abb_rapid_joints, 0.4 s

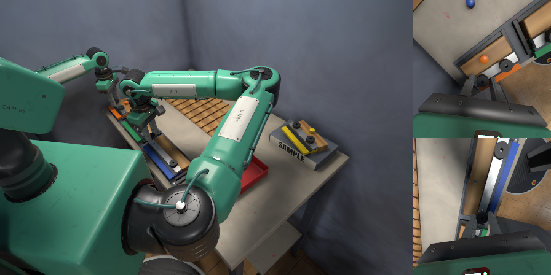R joints 96 18 -90 111 -84 90 -162, 457 17 84, -1 0 -100, -97 25 1, 27. L joints 90 42 -88 80 90 -92 -48, 688 295 54, -1 0 -100, -100 -8 1, 35. Torso joints 546. Base. Camera -114 -359 652, 70 21 -68, 21 -97 -9
T_ROB_R: MoveAbsJ [95.8,17.9,-89.5,111.2,-83.9,90.2,-162.2], vmax, fine, tool0;
T_ROB_R: g_MoveTo 26.8;
T_ROB_L: MoveAbsJ [89.9,42.3,-87.8,80.0,89.6,-92.1,-47.9], vmax, fine, tool0;
T_ROB_L: g_MoveTo 35.4;
Set_torso [545.9];
Set_base [0.0,0.0,0.0];

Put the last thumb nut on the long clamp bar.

T_ROB_R: MoveAbsJ [94.7,17.9,-91.8,111.6,-86.0,88.0,-162.0], vmax, fine, tool0;
T_ROB_R: g_MoveTo 17.2;
T_ROB_L: MoveAbsJ [89.8,42.6,-87.8,80.5,89.3,-91.9,3.4], vmax, fine, tool0;
T_ROB_L: g_MoveTo 36.1;
Set_torso [548.1];
Set_base [0.1,-0.1,0.0];
